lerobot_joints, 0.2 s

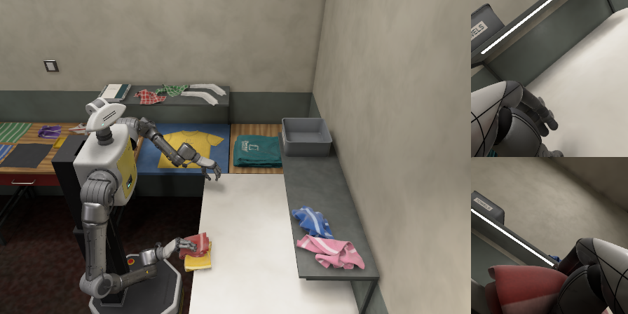R joints -6 32 -59 88 -116 -70 136, 408 -125 32, 94 7 -33, 33 3 94, 20, tips 14 21 134, 27 56 136, 7 59 137, -12 62 133. L joints -7 61 -33 130 -1 -47 59, 481 324 103, 25 -4 -97, -95 16 -25, 28, tips 15 -29 134, 25 -73 136, 6 -73 135, -11 -73 131. Torso joints 790. Base. Camera 629 -1286 1485, -1 80 -61, 100 1 0
{"right_j1.pos": -6.2, "right_j2.pos": 31.7, "right_j3.pos": -59.2, "right_j4.pos": 87.6, "right_j5.pos": -115.9, "right_j6.pos": -69.5, "right_j7.pos": 135.7, "right_grip.pos": 20, "right_thumb_x.pos": 13.7, "right_thumb_y.pos": 21.1, "right_thumb_z.pos": 134.3, "right_index_x.pos": 26.8, "right_index_y.pos": 56.4, "right_index_z.pos": 136.4, "right_middle_x.pos": 6.6, "right_middle_y.pos": 59.1, "right_middle_z.pos": 137.2, "right_ring_x.pos": -11.6, "right_ring_y.pos": 61.7, "right_ring_z.pos": 132.5, "left_j1.pos": -7.1, "left_j2.pos": 60.9, "left_j3.pos": -33.1, "left_j4.pos": 130.1, "left_j5.pos": -0.8, "left_j6.pos": -46.8, "left_j7.pos": 58.8, "left_grip.pos": 27, "left_thumb_x.pos": 14.9, "left_thumb_y.pos": -28.5, "left_thumb_z.pos": 134.2, "left_index_x.pos": 24.8, "left_index_y.pos": -72.6, "left_index_z.pos": 135.6, "left_middle_x.pos": 6.5, "left_middle_y.pos": -72.9, "left_middle_z.pos": 135.2, "left_ring_x.pos": -11.5, "left_ring_y.pos": -73.2, "left_ring_z.pos": 131.2, "t1.pos": 789.8, "forward.pos": 0.0, "left.pos": 0.0, "turn_left.pos": 0.0}

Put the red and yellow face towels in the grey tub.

{"right_j1.pos": -6.4, "right_j2.pos": 32.9, "right_j3.pos": -58.0, "right_j4.pos": 93.3, "right_j5.pos": -112.3, "right_j6.pos": -65.3, "right_j7.pos": 131.3, "right_grip.pos": 5, "right_thumb_x.pos": 18.8, "right_thumb_y.pos": 62.4, "right_thumb_z.pos": 121.3, "right_index_x.pos": 19.3, "right_index_y.pos": 33.2, "right_index_z.pos": 125.9, "right_middle_x.pos": 5.6, "right_middle_y.pos": 44.3, "right_middle_z.pos": 130.0, "right_ring_x.pos": -11.4, "right_ring_y.pos": 54.5, "right_ring_z.pos": 129.6, "left_j1.pos": -7.1, "left_j2.pos": 60.9, "left_j3.pos": -33.1, "left_j4.pos": 130.1, "left_j5.pos": -0.8, "left_j6.pos": -46.8, "left_j7.pos": 58.8, "left_grip.pos": 27, "left_thumb_x.pos": 15.3, "left_thumb_y.pos": -28.5, "left_thumb_z.pos": 134.2, "left_index_x.pos": 24.6, "left_index_y.pos": -73.3, "left_index_z.pos": 135.4, "left_middle_x.pos": 6.5, "left_middle_y.pos": -72.8, "left_middle_z.pos": 135.2, "left_ring_x.pos": -11.5, "left_ring_y.pos": -72.4, "left_ring_z.pos": 131.4, "t1.pos": 789.7, "forward.pos": 0.2, "left.pos": 0.0, "turn_left.pos": 0.0}
